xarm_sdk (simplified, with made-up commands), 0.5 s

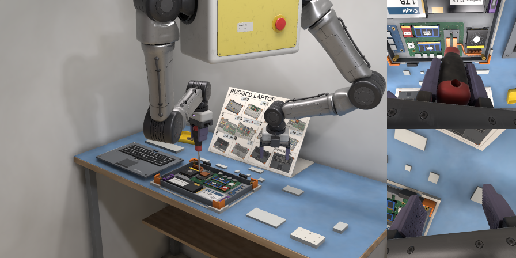R 172 -283 119, 14 -11 -98, -62 -79 0, 82. L 317 -43 191, 0 0 -100, 99 14 0, 31. Base. Camera -1137 776 829, 82 -45 -34, -48 -88 -1
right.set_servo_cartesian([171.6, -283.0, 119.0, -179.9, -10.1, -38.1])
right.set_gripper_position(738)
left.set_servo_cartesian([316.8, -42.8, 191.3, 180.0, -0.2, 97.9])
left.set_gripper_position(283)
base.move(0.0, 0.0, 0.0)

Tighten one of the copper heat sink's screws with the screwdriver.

right.set_servo_cartesian([171.5, -282.9, 119.0, -179.9, -10.1, -38.1])
left.set_servo_cartesian([317.0, -43.6, 183.1, 180.1, -0.4, 96.4])
left.set_gripper_position(201)
base.move(0.2, 0.1, 0.0)
